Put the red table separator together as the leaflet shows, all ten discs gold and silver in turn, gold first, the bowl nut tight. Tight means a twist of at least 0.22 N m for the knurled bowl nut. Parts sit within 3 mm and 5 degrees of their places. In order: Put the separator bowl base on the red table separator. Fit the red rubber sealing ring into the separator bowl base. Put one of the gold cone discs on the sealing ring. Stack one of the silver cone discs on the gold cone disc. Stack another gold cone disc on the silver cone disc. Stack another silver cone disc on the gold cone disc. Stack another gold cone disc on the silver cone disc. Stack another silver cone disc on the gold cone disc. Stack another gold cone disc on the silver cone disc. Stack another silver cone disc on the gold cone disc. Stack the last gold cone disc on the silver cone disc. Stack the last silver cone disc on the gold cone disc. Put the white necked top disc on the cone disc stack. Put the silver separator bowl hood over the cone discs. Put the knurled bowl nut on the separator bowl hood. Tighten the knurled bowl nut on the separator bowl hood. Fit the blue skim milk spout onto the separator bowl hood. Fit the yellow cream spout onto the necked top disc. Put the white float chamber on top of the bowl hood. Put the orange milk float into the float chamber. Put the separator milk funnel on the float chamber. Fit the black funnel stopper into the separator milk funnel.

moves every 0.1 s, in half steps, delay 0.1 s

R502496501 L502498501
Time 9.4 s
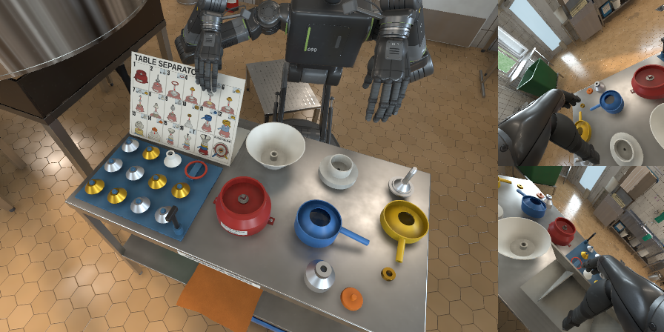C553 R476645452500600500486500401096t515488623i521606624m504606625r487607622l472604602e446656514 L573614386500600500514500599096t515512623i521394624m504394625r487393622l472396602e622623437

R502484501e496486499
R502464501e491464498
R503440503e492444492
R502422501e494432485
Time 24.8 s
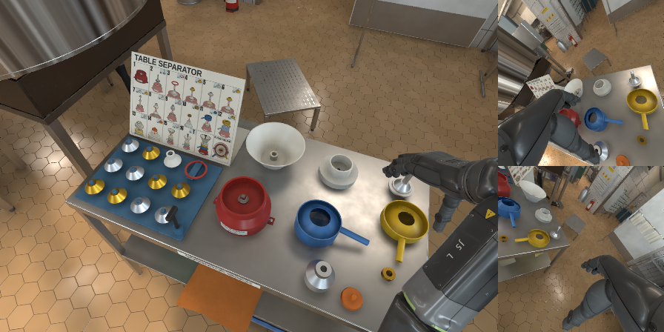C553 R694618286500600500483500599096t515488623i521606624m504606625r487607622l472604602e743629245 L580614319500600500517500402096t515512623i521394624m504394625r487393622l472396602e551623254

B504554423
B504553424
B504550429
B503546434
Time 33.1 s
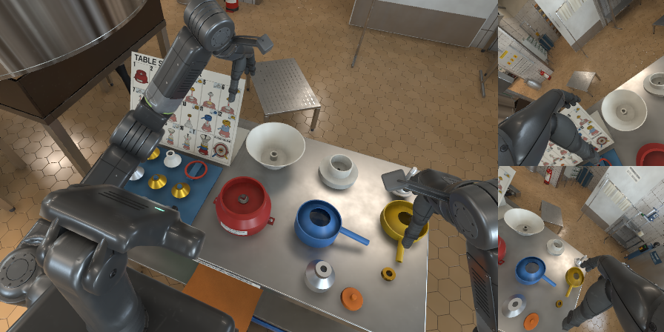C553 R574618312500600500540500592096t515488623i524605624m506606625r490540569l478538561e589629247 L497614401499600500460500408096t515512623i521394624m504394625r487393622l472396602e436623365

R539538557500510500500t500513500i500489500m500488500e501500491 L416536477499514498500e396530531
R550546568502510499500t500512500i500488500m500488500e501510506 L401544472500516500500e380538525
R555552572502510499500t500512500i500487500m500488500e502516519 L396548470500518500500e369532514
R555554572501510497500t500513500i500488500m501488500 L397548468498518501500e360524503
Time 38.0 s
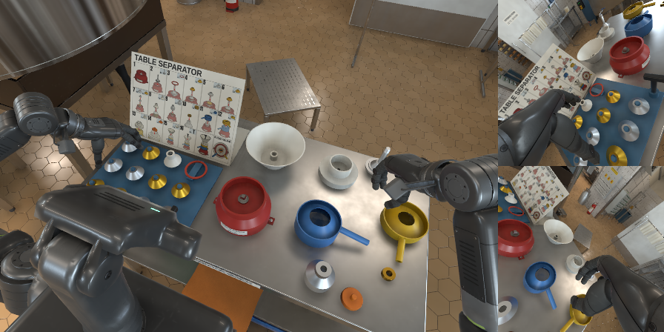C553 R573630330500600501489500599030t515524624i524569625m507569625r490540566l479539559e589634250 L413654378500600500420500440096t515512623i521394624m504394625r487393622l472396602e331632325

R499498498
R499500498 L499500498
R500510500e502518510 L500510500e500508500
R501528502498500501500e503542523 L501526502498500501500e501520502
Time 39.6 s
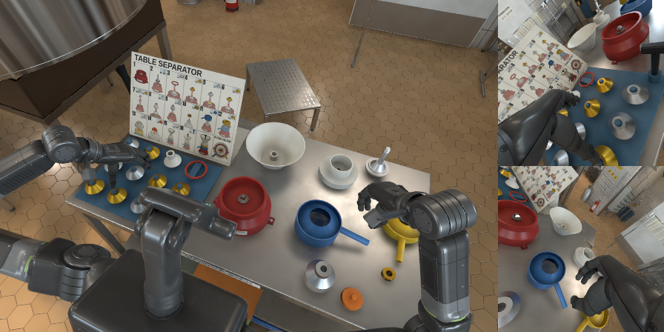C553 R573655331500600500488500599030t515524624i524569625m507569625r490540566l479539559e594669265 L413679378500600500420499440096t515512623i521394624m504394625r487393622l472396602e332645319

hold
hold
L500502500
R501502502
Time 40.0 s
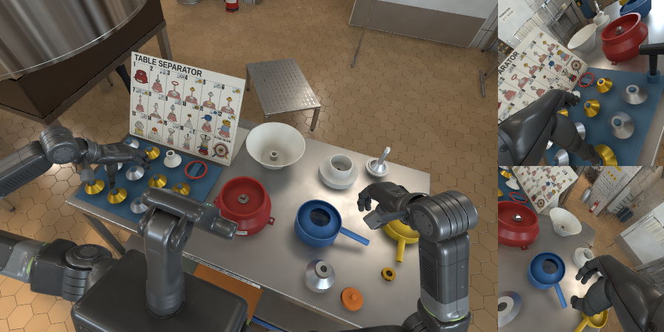C553 R573654330500600500488500599030t515524624i524569625m507569625r490540566l479539559e594669266 L413679377500600500420500441096t515512623i521394624m504394625r487393622l472396602e332646318

R510502518500506500500e501492497
R523506538500514500500e501484497
R538510564500524500500e499480509
R549514584500530500500
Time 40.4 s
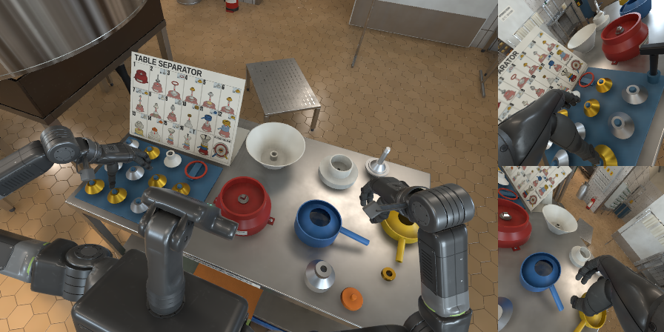C553 R575655334500600500493500600030t515524624i524569625m507569625r490540566l479539559e594668266 L413679378500600500420500440096t515512623i521394624m504394625r487393622l472396602e332646318

R552516593502534499500
R553518595502534499500
R552516593502534499500
R553516595502534499500
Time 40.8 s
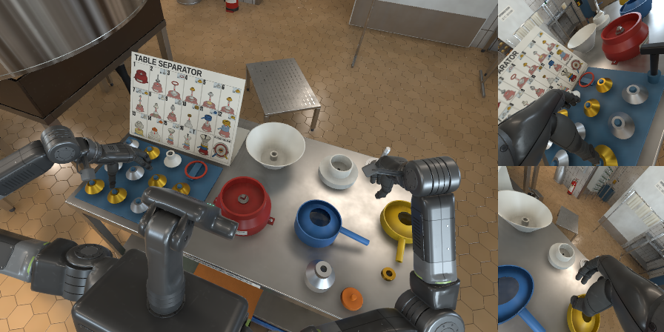C553 R588659356499600499519501598030t515524624i524569625m507569625r490540566l479539559e592666276 L413679378500600500420500440096t515512623i521394624m504394625r487393622l472396602e332646318

R553516595501534497500
R553516595501534497500
R553516595501534497500
R553514595501534497500
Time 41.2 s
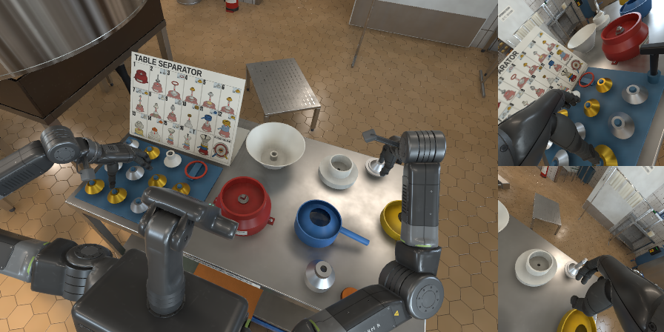C553 R599663376499600499543501590030t515524624i524569625m507569625r490540566l479539559e587664291 L413679378500600500420500440096t515512623i521394624m504394625r487393622l472396602e332646318

R552514591502534499500
R548514586502532499500
R539516572501526497500
R531518557503520497500
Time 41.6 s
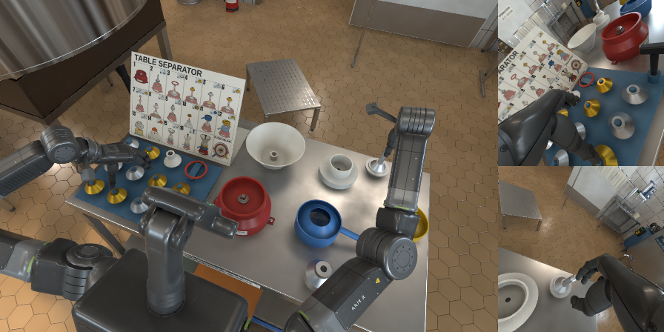C553 R610667395499600499562502578030t515524624i524569625m507569625r490540566l479539559e577656308 L413679378500600500420500440096t515512623i521394624m504394625r487393622l472396602e332646318

R520516533503514497500
R507508512
hold
hold
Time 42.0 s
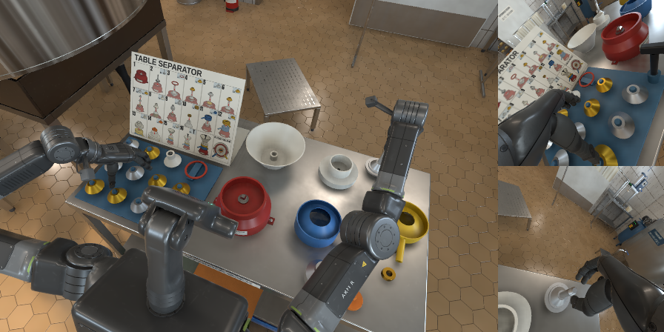C553 R613669401500600499568501573030t515524624i524569625m507569625r490540566l479539559e568651316 L413679378500600500420500440096t515512623i521394624m504394625r487393622l472396602e332646318

R501502497
R499516498
R498534496
R500542496
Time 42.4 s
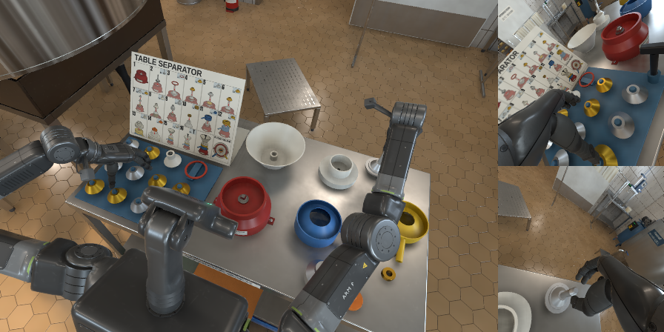C553 R613671401500600500568500573030t515524624i524569625m507569625r490540566l479539559e569652316 L413679378500600500420500440096t515512623i521394624m504394625r487393622l472396602e332646318

R500536496
R498518496
hold
hold
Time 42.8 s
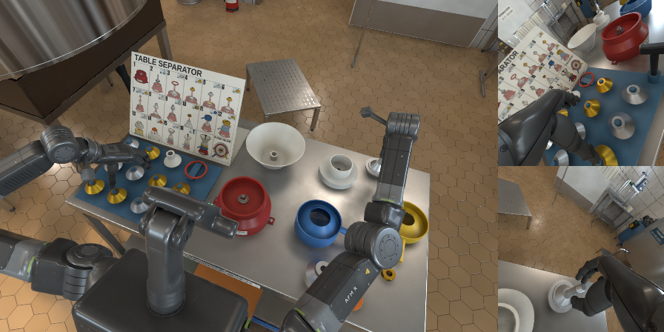C553 R613678401500600500568500573030t515524624i524569625m507569625r490540566l479539559e572659314 L413679378500600500420500440096t515512623i521394624m504394625r487393622l472396602e332646318

hold
Rt500503500i500498500m500498500
Rt500506500i500496500m500495500
hold
Rt500505500i500496500m500495500
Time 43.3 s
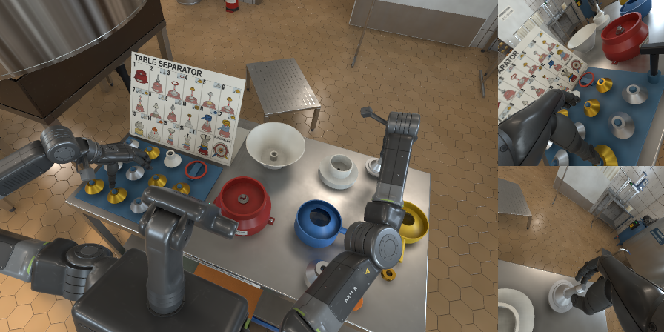C553 R613678401500600500568500573025t515527624i524567625m506567625r490540566l479539559e572659314 L413679378500600500420500440096t515512623i521394624m504394625r487393622l472396602e332646318

Rt500504500i500496500m500495500
Rt500504500i500496500m500495500
Rt500504500i500496500m500495500
Rt500505500i500496500m500495500
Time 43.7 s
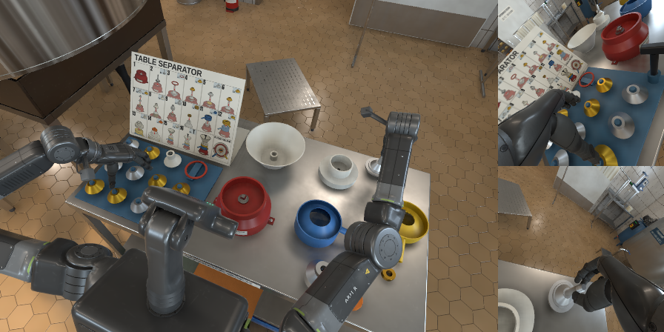C553 R613678401500600500568500573013t515532625i524562625m507560625r490540566l479539559e572659314 L413679378500600500420500440096t515512623i521394624m504394625r487393622l472396602e332646318

Rt500500499i500496500m499500500
Rt500499499i500496500m500500499
Ri500495500
Ri500495500
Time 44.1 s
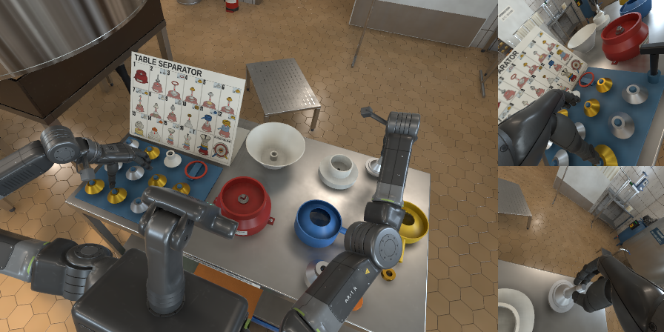C553 R613678401500600500568500573011t515532624i524557625m506560626r490540566l479539559e572659314 L413679378500600500420500440096t515512623i521394624m504394625r487393622l472396602e332646318

Rt500501500i500499500
Rt500508498i499498498m500496498r500501499l500500499
Rt501514496i498495497m499494497r500500497l500500497
Rt501515495i498493497m499492497
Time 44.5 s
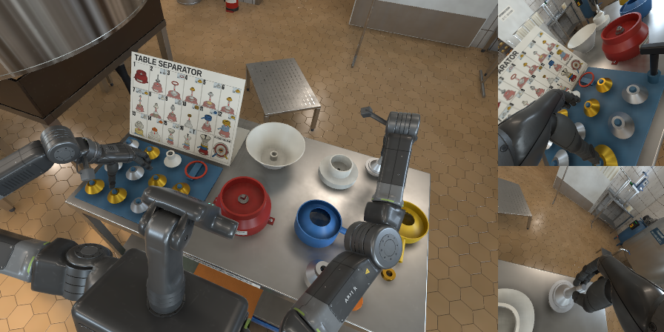C553 R613678401500600500568500573008t515533624i524555625m507559625r490540565l479539559e572659314 L413679378500600500420500440096t515512623i521394624m504394625r487393622l472396602e332646318

R501498497r500500497l501501497
Rr500500497
Rr500500497l501501498
Rr500500497l500500498
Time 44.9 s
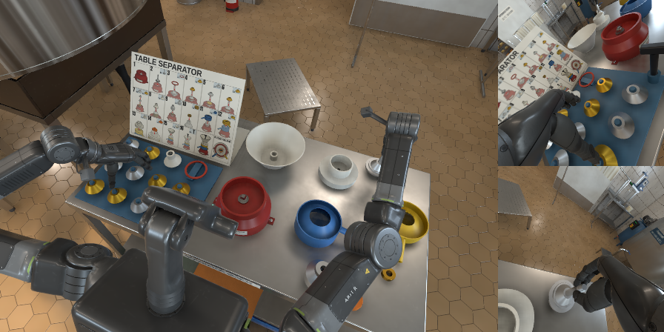C553 R613678401500600500568500573007t515535624i523554625m506559625r490540562l479540555e572659314 L413679378500600500420500440096t515512623i521394624m504394625r487393622l472396602e332646318

hold
R498494496r500501497l500500498
R498476494
R493456488
R475444467t501516495i499493498m500491496r500501499l500501499
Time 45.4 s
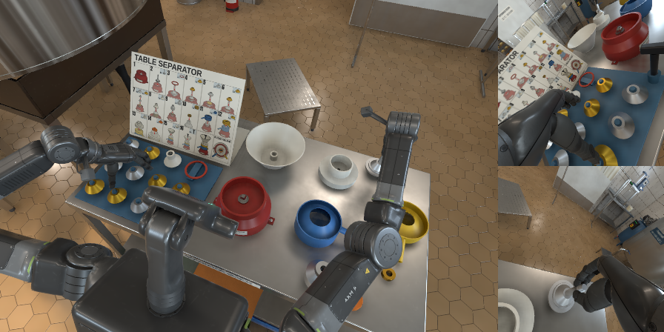C553 R613677401500600500568500573007t515535624i523554625m506559625r490541558l479540552e572658314 L413679378500600500420500440096t515512623i521394624m504394625r487393622l472396602e332646318

R456446443t501519493i498491497m500489495
R446464425501500502500r499501499l500501499e549526442
R439480417t502520492i498491496m499487494r499501499e549530436
R436496416r500502499
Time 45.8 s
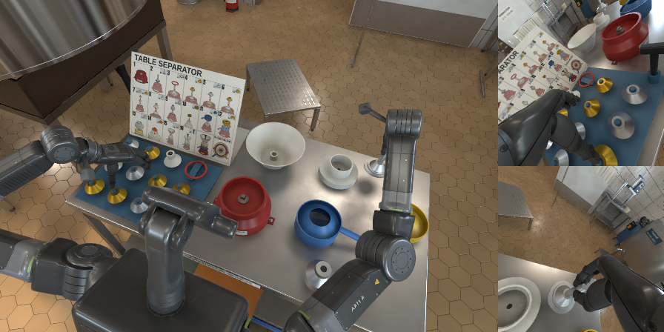C553 R605667391501600501568499573006t515535624i523554625m507559625r490541557l478541551e579660306 L413679378500600500420500440096t515512623i521394624m504394625r487393622l472396602e332646318

R434498417
R437504418
R440512419e525518446
R453520435e523506447
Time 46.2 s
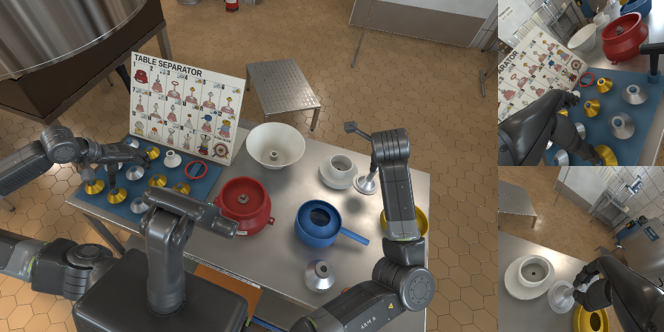C553 R594667376501600501568499573005t515535624i524553624m506559625r490543556l478542551e586667293 L413679378500600500420500440096t515512623i521394624m504394625r487393622l472396602e332646318

R469522457e517498458
R482516479e510498476
hold
hold
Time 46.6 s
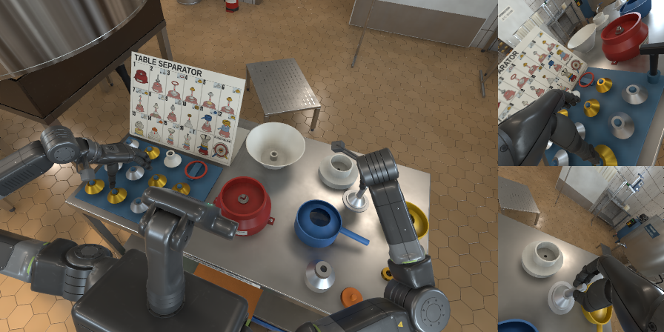C553 R585672364500600501568499573005t515536623i524553624m506559625r490543556l478542551e590668284 L413679378500600500420500440096t515512623i521394624m504394625r487393622l472396602e332646318

R499496498
hold
R498488496 L498490496502500499500
R498474494e492490506 L498478494e496486500
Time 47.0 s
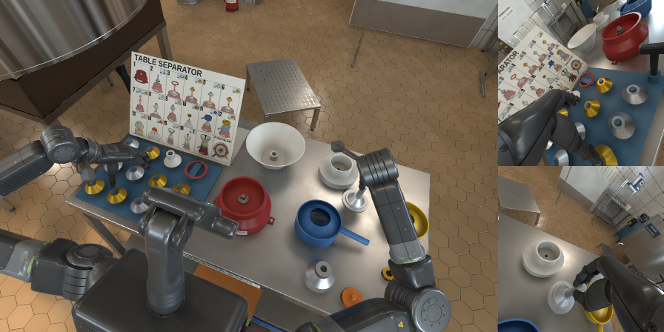C553 R584672364500600500568500573005t515536623i524553624m506559625r490543556l478542551e590667284 L413679378500600500420500440096t515512623i521394624m504394625r487393622l472396602e332646318

R498458494502500499500e486480504 L498464494502500499500e494472502
R499448494e483468501 L498454494e494466507
R500446496e482464503 L498448496502500499500e495472515
R499448498t501519493i498493498m499486493e481460502 L499450498e496474517
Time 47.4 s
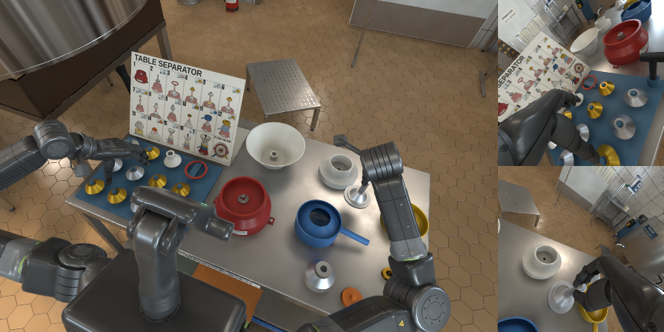C553 R584664363500600501568499573005t515536623i524553624m506559625r490543556l478542551e588663285 L413672377501600501420501440096t515512623i521394624m504394625r487393622l472396602e331641318

R499452498502500499500e482458499 L499454498e495474515
R499456498e484458494 L499458498e497474514
R499456498e485456495 L501456497e499474513
R499458498e484458498 L501458497e499478513
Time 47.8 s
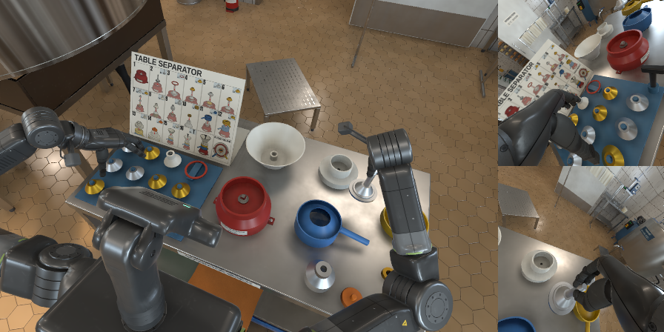C553 R584654363500600502568499573004t515536623i524552625m504558625r490543556l478542551e584654284 L413662377501600501420501440096t515512623i521394624m504394625r487393622l472396602e330635320

R499458498e484460498 L499460498e500484515
R500454500e484456498 L500456500e503486516
R500458500e486456497 L499458498e504486516
R501460497e486460497 L499460498e504490516
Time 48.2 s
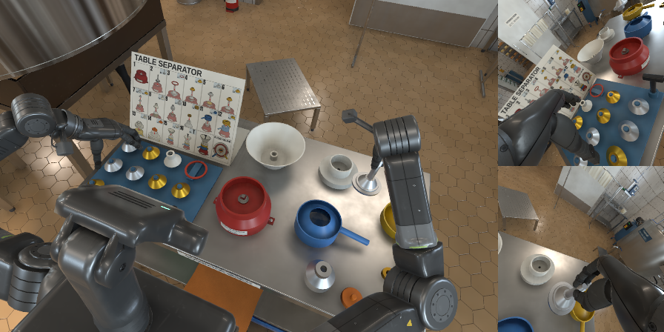C553 R584645363500600502568499573004t515536623i524552625m504558625r490543556l478542551e581645283 L413653377501600502420502440096t515512623i521394624m504394625r487393622l472396602e330631323

R501460497e484460498 L500460500500500500500e505486513
R499456498500500500500e485456500 L501458497e508484514
R499460498t500519493i498494497m501486492e485458500 L501460497e507486512
R502458499e484460503 L500458500500500500500e510484513
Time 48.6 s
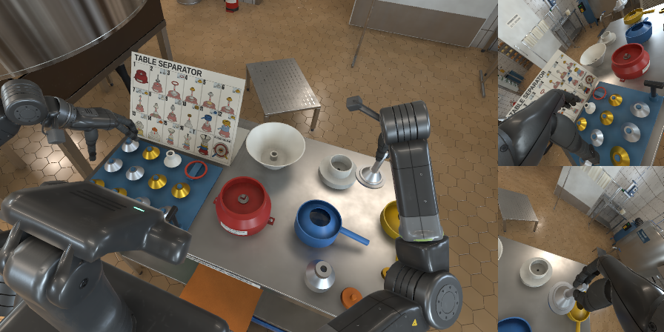C553 R584638363500600502568499573004t515536623i524552625m504558625r490543556l478542551e578636283 L413646377501600501420501440096t515512623i521394624m504394625r487393622l472396602e331627326

R502456499e484460503 L500458500e509480511
R500460500499500498500e484462503 L499460498e508478509
R500464500e484464503 L501464497e507474506
R500470500498500501500e483470501 L502472499498500501500e504470500
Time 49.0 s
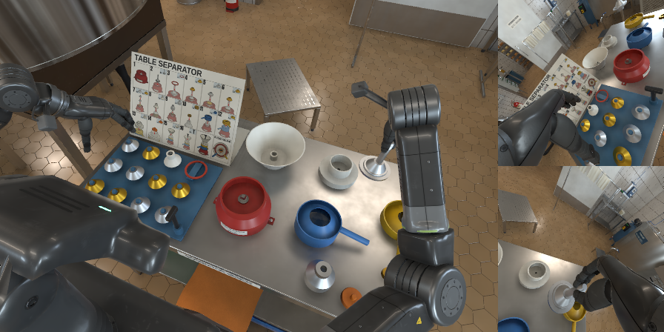C553 R584629364500600501568499573004t515536624i523552624m506559625r490543556l478542551e575628283 L413636377501600501420501440096t515512623i521394624m504394625r487393622l472396602e333623328

R501484497e487486501 L502484499e502478499
R499494498e491500504 Le503494501
L499498498
R502494499
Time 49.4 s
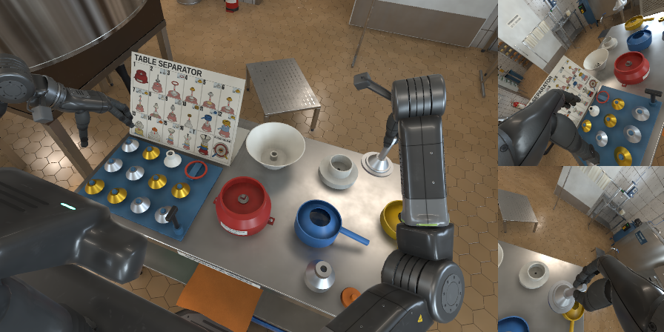C553 R584626364500600500568500573004t514536624i523552624m506559625r490543556l478542551e572625283 L413633378500600500420500440096t515512623i521394624m504394625r487393622l472396602e334619328

hold
hold
R478500494t500519493i499495498m500485492
R452508494
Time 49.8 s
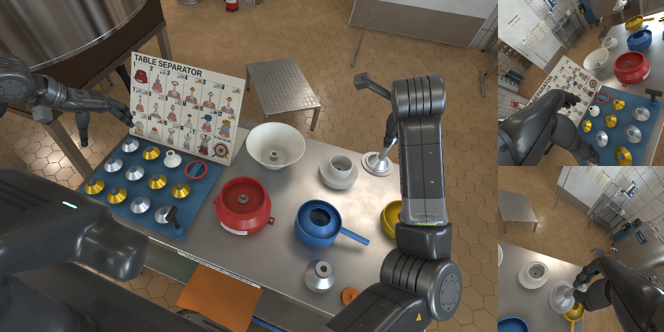C553 R584626364500600500568500573004t514536624i523552624m506559625r490543556l478542551e572625284 L413633378500600500420500440096t515512623i521394624m504394625r487393622l472396602e334619328

R424516495i499496498m499486493
R409520495
R400524495e485518515
R397522494m499484492e495498509
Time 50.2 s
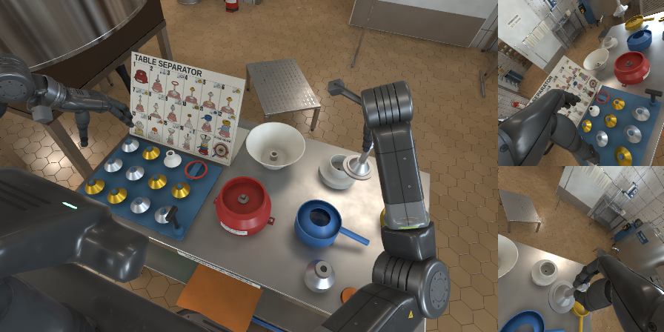C553 R570630364500600500568500573004t514536624i524551624m506559625r490543556l478542551e569630285 L413633378500600500420500440096t515512623i521394624m504394625r487393622l472396602e334619328

R399522493e501480506
R399524493e498472512
R399522493e494466518
R399524493e489462524
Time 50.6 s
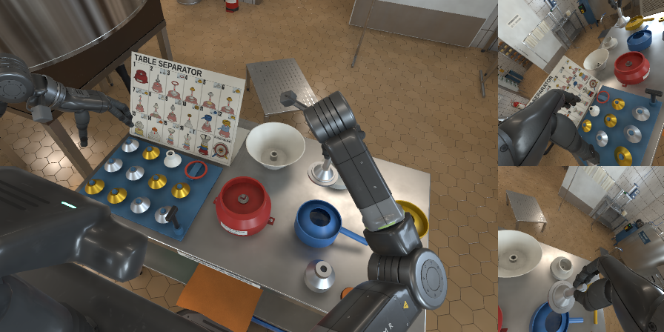C553 R548636363501600500568499573004t514536624i524551624m506559625r490543556l478542551e568627287 L413633378500600500420500440096t515512623i521394624m504394625r487393622l472396602e334619328

R400522495e484460529
R397524494e476456536
R399524493t502519492i499497499m499484491e469452539
R399524493e462450542
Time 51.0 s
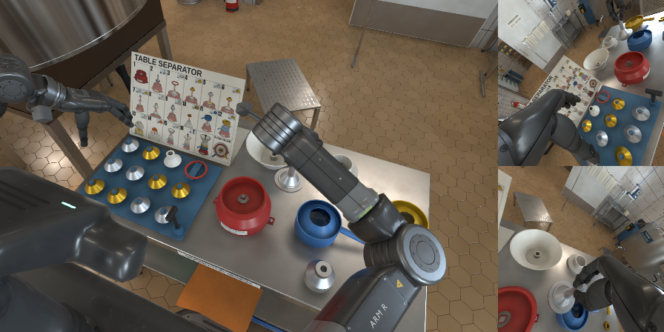C553 R526642362500600500568500573004t514536624i524551624m506559625r490543556l478542551e565619294 L413633378500600500420500440096t515512623i521394624m504394625r487393622l472396602e334620328

R399522493e453446544
R404522493e447448544
R423520493500500500500t500518493i498495498e452458536
R446520495e464468524
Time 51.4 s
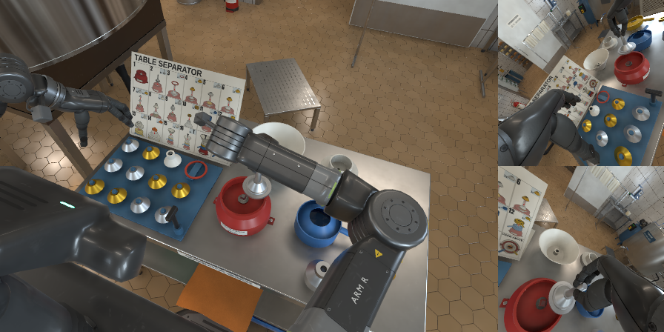C553 R507647362500600500568500573004t516537623i524553625m504559625r490543556l478542551e556608303 L413633378500600500420500440096t515512623i521394624m504394625r487393622l472396602e334619328

R474510496e479484513
Re493496505
hold
Rt499518493m501484491
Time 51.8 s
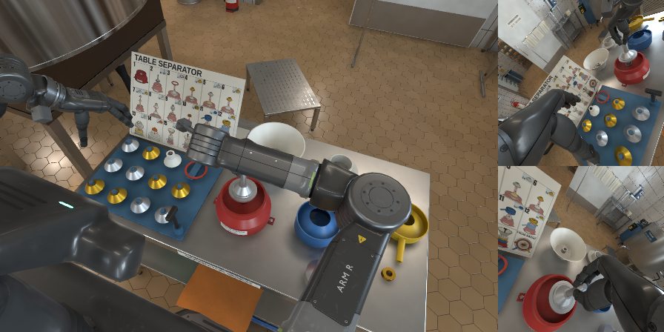C553 R497652361501600500568500573004t516537623i523553625m504559625r490543556l478542551e551605306 L413633378500600500420500440096t515512623i521394624m504394625r487393622l472396602e334620328

hold
R499496498
R499500498502500499500
R497504497506500498500e494492502
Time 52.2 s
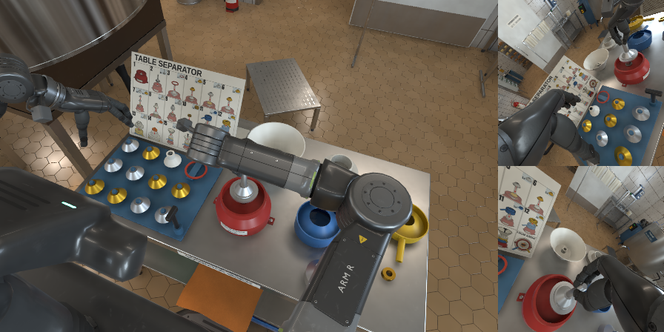C553 R498651361500600500568500573004t515537623i523553625m503558624r490543556l478542551e551605306 L413633378500600500420500440096t515512623i521394624m504394625r487393622l472396602e334620328

R497510497507500497500t498518493e491488504
R497514497e493488503
R501516497e496494502
R501514497e498500501
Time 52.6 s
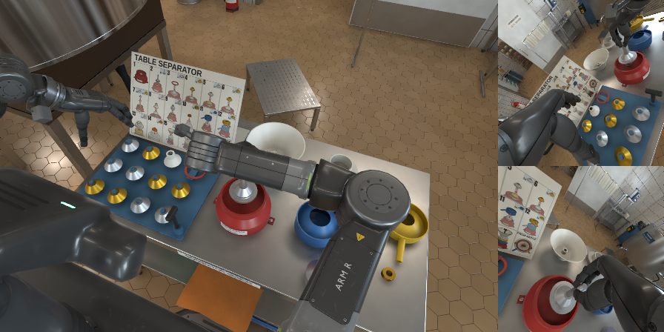C553 R497654361502600503568496573004t515537623i523553625m503558624r490543556l478542551e550603307 L413633378500600500420500440096t515512623i521394624m504394625r487393622l472396602e334620328

R501510497
R501504497
hold
hold
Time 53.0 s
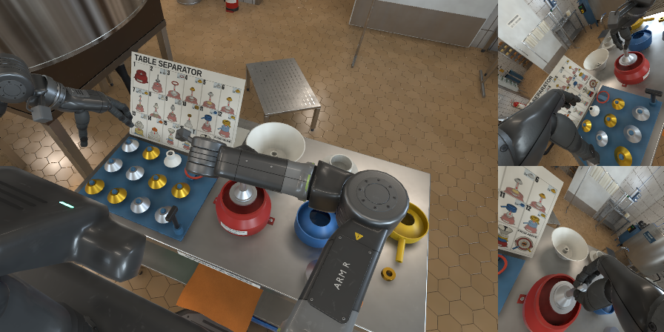C553 R497657362502600504568496573004t515537623i523552625m503558624r490543556l478542551e550604307 L413633378500600500420500440096t515512623i521394624m504394625r487393622l472396602e334619328

Rt497518493
hold
R503496497
R505496496
hold
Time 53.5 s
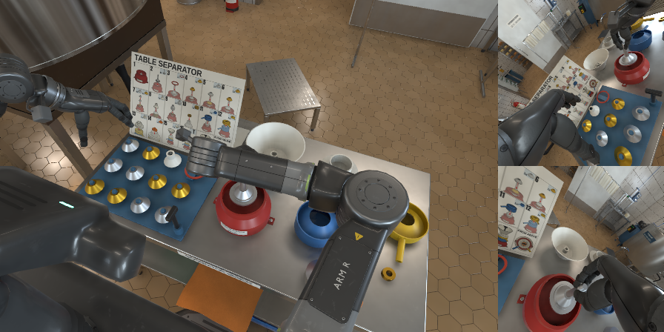C553 R497657362502600503568496573004t514536623i523552624m503558624r490543556l478542551e550604306 L413633378500600500420500440096t515512623i521394624m504394625r487393622l472396602e334619328

hold
hold
R501502497
R501508497499502498500
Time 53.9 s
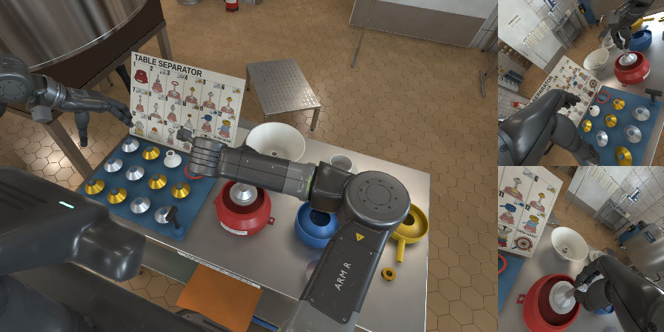C553 R497657361502600504568496573004t513536623i523552624m503558624r490543556l478542551e550604306 L413633378500600500420500440096t515512623i521394624m504394625r487393622l472396602e334619328

R501508497499510498500
R499504498500518500500
R499500498500520500500e479498513
R501500497500518500500e482486510
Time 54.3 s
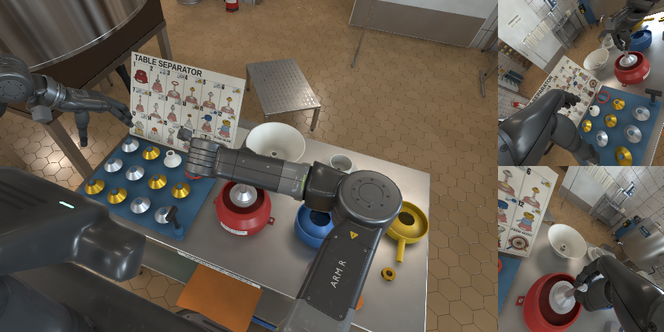C553 R497659362503600503574496567004t513536623i523552624m503559624r490543556l478542551e548605308 L413633378500600500420500440096t515512623i521394624m504394625r487393622l472396602e334619328

R501500497502512499500
R503500497500508500500e491486504
Re493490503
Ri500498499m502484492
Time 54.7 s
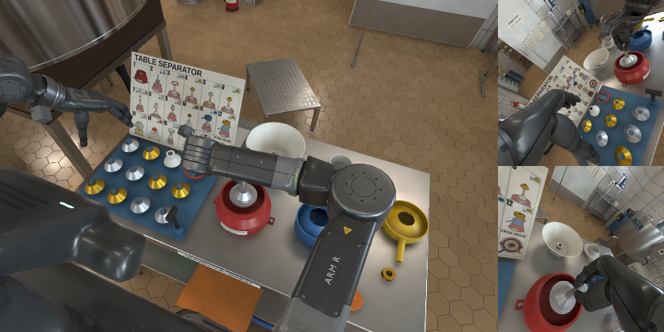C553 R497659362503600503580496560004t512536623i523551624m503559624r490543556l478542551e546603309 L413633378500600500420500440096t515512623i521394624m504394625r487393622l472396602e334620328

hold
hold
Rm499486493
Li501500500r500508501l500501501
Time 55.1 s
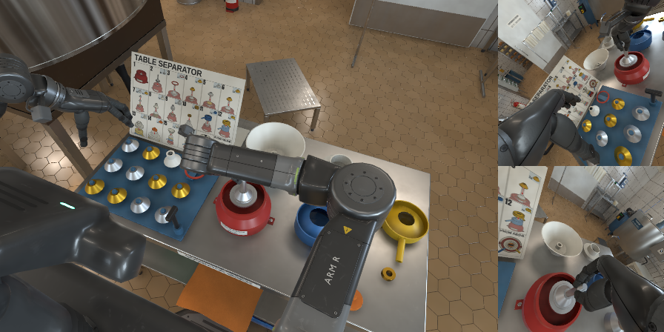C553 R497659361503600503580496560004t512536623i523551624m507560625r490543556l478542551e546602309 L413633378500600500420500440096t515512623i521394624m504394625r487393622l472396602e334620328

Li502500500m501500500r500538496l502520507
Rt500519493m499484492 Li502500500m502500500r502562471l505552498
Lr502551450l507561471
Lr503523453l505538452
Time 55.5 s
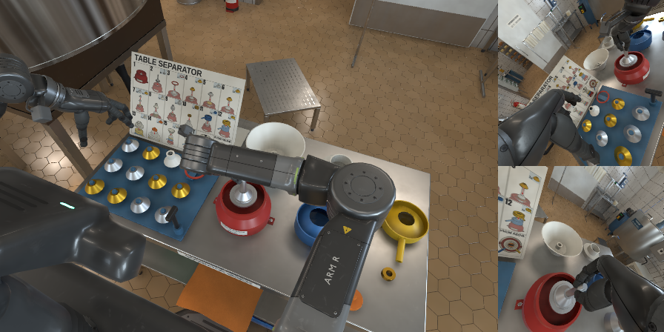C553 R497659361503600503580496560004t512536623i523551624m506560625r490543556l478542551e546602309 L413633378500600500420500440096t515512623i523395624m505394625r487437614l474423609e334620328

Ll502511465
Rt501519492 Ll500499484
Lr500500498
Rt500510497i499499500m499492497 L510506502t500495501i500507501m500505500r500500499l500500497
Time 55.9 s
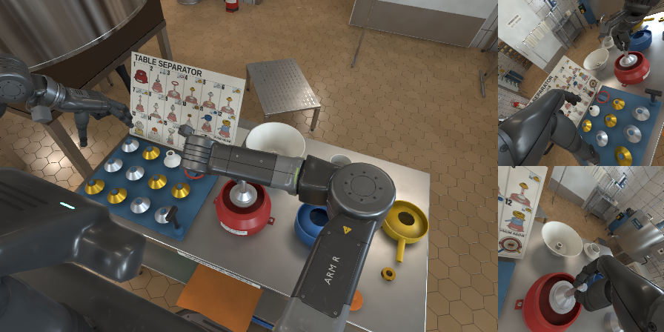C553 R497659361503600503580496560004t513536623i523551624m507560625r490543556l478542551e546602309 L413633378500600500420500440096t515512623i523394624m506394625r490460567l479461561e334620328

Rt499500500i500499500m500499500 L523520508500504500500
Rt500499500i500501500m500501500 L539538516500506500500t500496501m500505500
R502502499t500499500i500502500m501501500 L554556525501508502500t500496501m500501500
R501488497t500498500i500503500m500502500 L565566529501510502500t500491502i500503501m500503501r500500498l501500499
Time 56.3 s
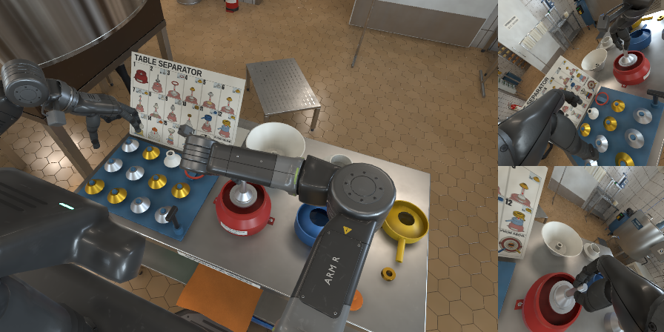C553 R497659361503600503580496560007t512535624i524551624m506562626r490543556l478542551e546602309 L417637380500600500418500442092t515507624i523401625m506399625r490460566l478461560e337624332

R501460497t500498500i500504500m500502499e498472496 L567568530502512499500t500499500i500501500m500501500r500500499l501500500
R518442486500494500500t501492500i501512500m500507499r500498504l500500502e517438478 L569568529502512499500t500497500i500503500m500503500l500500499
R544446466500482500500t502493501i501514501m500505500l500499503e553438451 L566570528502510499500t500494501i500504501m500504500r500500497l500500498
R569466447500470500500t502496500i500510501m500502500r500498507l501498506 L568570528502510499500t500502500i501498500m500501500r500500501l500500501
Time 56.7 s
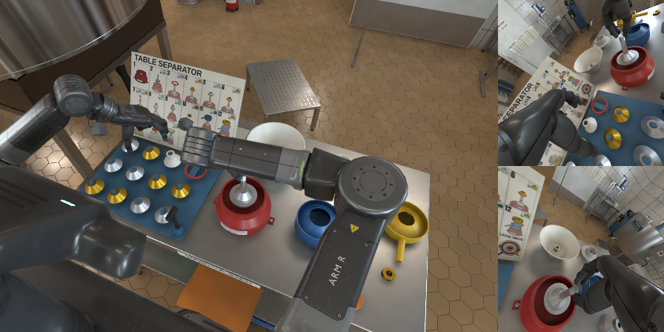C553 R500652360503600503578496563020t513529624i524561624m507567625r490542558l478541552e547596307 L433654387500600499413500450084t515502625i523404626m506402625r490460565l479461559e349636340

R584490438498464501500 L568570528503510501500t500504499
R590502436498462501500t501500500m500499500r500500503l500500503 L567568530503512501500
R592508435498460501500r500500502l500500502 L565568531502512499500
R589506434498460501500r500500502l500500502 L559568527502510499500
